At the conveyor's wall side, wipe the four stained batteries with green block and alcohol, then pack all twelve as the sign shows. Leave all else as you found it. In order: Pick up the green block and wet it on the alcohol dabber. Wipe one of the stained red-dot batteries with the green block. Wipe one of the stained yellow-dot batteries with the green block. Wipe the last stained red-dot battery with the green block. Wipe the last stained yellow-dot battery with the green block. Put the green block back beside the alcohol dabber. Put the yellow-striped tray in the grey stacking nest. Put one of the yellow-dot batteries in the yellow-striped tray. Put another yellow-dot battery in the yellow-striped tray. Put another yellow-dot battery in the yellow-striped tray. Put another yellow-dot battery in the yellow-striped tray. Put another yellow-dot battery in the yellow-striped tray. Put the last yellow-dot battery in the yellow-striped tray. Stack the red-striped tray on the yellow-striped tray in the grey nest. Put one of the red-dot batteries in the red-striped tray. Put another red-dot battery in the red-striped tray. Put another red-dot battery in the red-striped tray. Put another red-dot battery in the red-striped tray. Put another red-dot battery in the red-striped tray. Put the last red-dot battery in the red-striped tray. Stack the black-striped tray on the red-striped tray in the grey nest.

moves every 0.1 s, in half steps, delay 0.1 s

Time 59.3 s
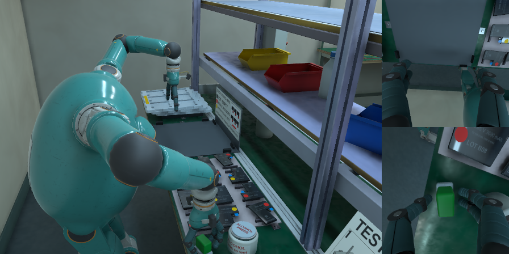C524 R513677427502600501582498557049t500466645i512532646m488533647e478576373 L483629597500600500524500403126t500575645i512426646m488426646e421572639

hold
R500490500
R500474500
R500452500
R498430500
R500422516
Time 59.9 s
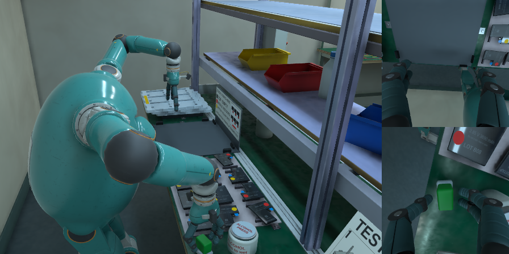C524 R513671426502600500582498557049t500466645i512532647m488532646e475574373 L483629597500600500524500403126t500575645i512426646m488426646e421572639

R504430540
R507448566
R509468584
R509484580
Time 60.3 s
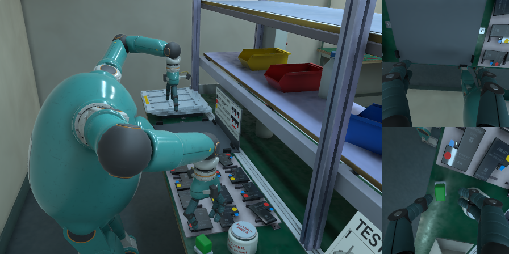C524 R513656434502600500582498557049t500466645i512532647m488532646e475571373 L483629597500600500524500403126t500575645i512426646m488426646e421572639

R507490558e558500529
R502494534e534492520
hold
hold
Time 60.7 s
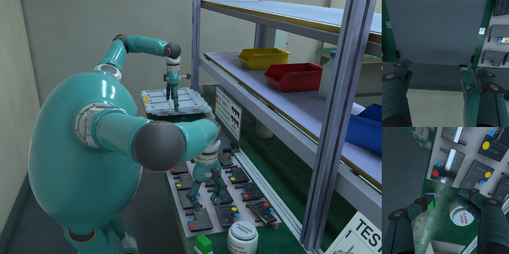C524 R515654447502600500582498557049t500466645i512532647m488532646e488572380 L483628597500600500524500403126t500575645i512426646m488426646e421572639

hold
hold
E492493
E469475
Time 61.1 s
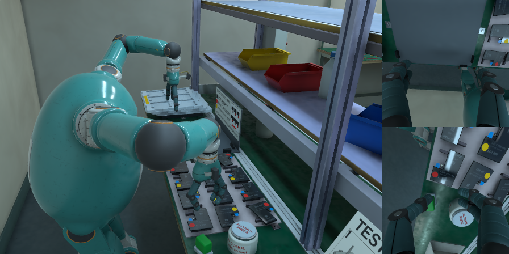C524 R515654448502600500582498557049t500466645i512532647m488532646e488572380 L483628597500600500524500403126t500575645i512426646m488426646e421572639

E442453
E425439
E430444
E454463
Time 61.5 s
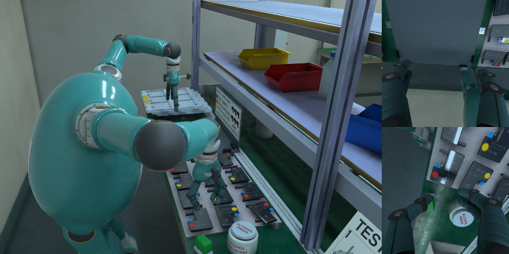C524 R515654448502600500582498557049t500466645i512532647m488532646e488572380 L483629597500600500524500403126t500575645i512426646m488426646e421572639

hold
hold
hold
hold
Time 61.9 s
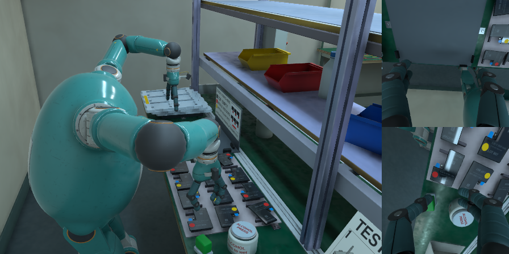C524 R515654448502600500582498557049t500466645i512532647m488532646e488572380 L483629597500600500524500403126t500575645i512426646m488426646e421572639

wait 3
B500502500
B500504500
R501500502 B499506500
B499509500
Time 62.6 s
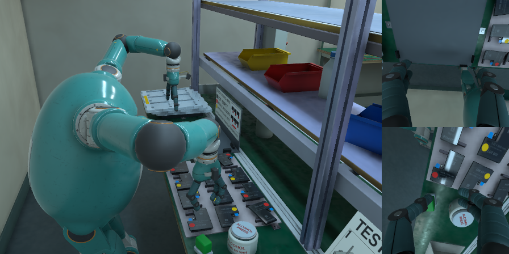C524 R514654448502600500582498557049t500466645i512532647m488532646e488572381 L483628598500600500524500403126t500575645i512426646m488426646e421572640

B500511500
B500513500
B499516500
B499518500
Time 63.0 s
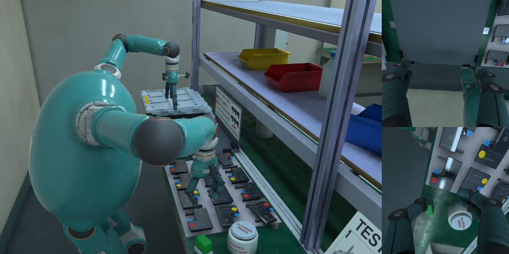C524 R513654453502600500582498557049t500466645i512532647m488532646e487572385 L482629602500600500524500403126t500575645i512426646m488426646e419572644

B499520500
B499522500
B499524500
B499526500
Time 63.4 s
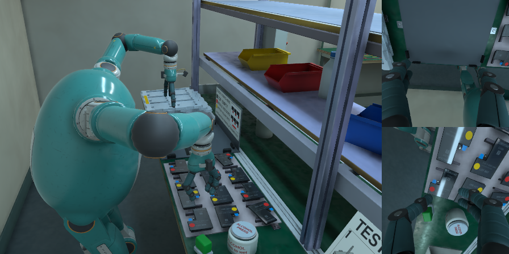C524 R511654461502600500582498557049t500466645i512532647m488532646e484572393 L479629610500600500524500403126t500575645i512426646m488426646e417572652

B499528500
B499529499
B499531499
B499533500
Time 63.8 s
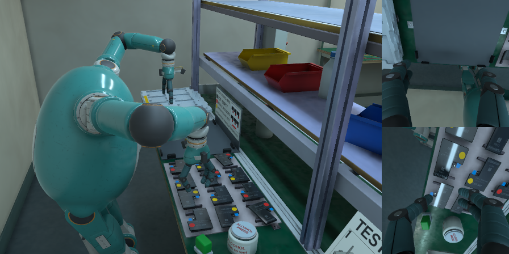C524 R508654472502600500582498557049t500466645i512532647m488532646e481572404 L476629622500600500523500403126t500575645i512426646m488426646e414572664

B499534500
B499535500
B499536500
B498537500
